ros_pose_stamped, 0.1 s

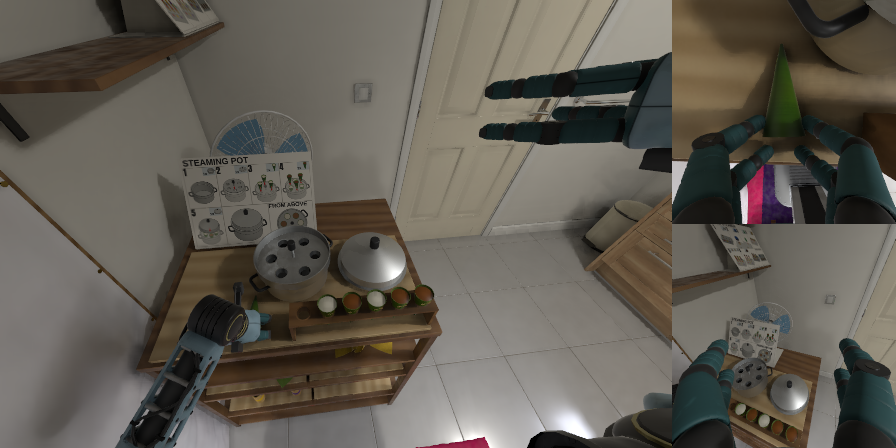R 369 -279 564, 91 30 -29, 30 -95 -3, 112, tips 19 -66 131, 19 66 131, -19 66 131, -19 -66 131. L 434 141 37, 32 -2 -95, -4 -100 1, 36, tips 18 26 131, 19 -26 131, -19 -19 130, -19 20 130. Base. Camera 134 -16 652, 71 -13 -69, -18 -98 0
right_pose: {position: {x: 0.3695, y: -0.2795, z: 0.5642}, orientation: {x: -0.796, y: -0.115, z: -0.586, w: 0.102}}
right_gripper: {position: 0.1117}
right_thumb: {thumb_x: 0.0186, thumb_y: -0.0659, thumb_z: 0.1311}
right_index: {index_x: 0.0186, index_y: 0.0657, index_z: 0.1312}
right_middle: {middle_x: -0.0186, middle_y: 0.0657, middle_z: 0.1312}
right_ring: {ring_x: -0.0186, ring_y: -0.0657, ring_z: 0.1312}
left_pose: {position: {x: 0.4336, y: 0.1410, z: 0.0372}, orientation: {x: 0.986, y: -0.019, z: 0.164, w: 0.006}}
left_gripper: {position: 0.0358}
left_thumb: {thumb_x: 0.0184, thumb_y: 0.0255, thumb_z: 0.1313}
left_index: {index_x: 0.0186, index_y: -0.0265, index_z: 0.1313}
left_middle: {middle_x: -0.0186, middle_y: -0.0194, middle_z: 0.1301}
left_ring: {ring_x: -0.0186, ring_y: 0.0195, ring_z: 0.1300}
base: {forward: 0.0000, left: 0.0000, turn_left: 0.000}

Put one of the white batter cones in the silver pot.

right_pose: {position: {x: 0.3694, y: -0.2797, z: 0.5642}, orientation: {x: -0.796, y: -0.115, z: -0.586, w: 0.102}}
left_pose: {position: {x: 0.4362, y: 0.1420, z: 0.0376}, orientation: {x: 0.986, y: -0.020, z: 0.166, w: 0.005}}
left_gripper: {position: 0.0404}
left_thumb: {thumb_x: 0.0184, thumb_y: 0.0285, thumb_z: 0.1313}
left_index: {index_x: 0.0186, index_y: -0.0295, index_z: 0.1313}
left_middle: {middle_x: -0.0186, middle_y: -0.0234, middle_z: 0.1301}
left_ring: {ring_x: -0.0186, ring_y: 0.0235, ring_z: 0.1300}
base: {forward: 0.0000, left: 0.0001, turn_left: 0.000}
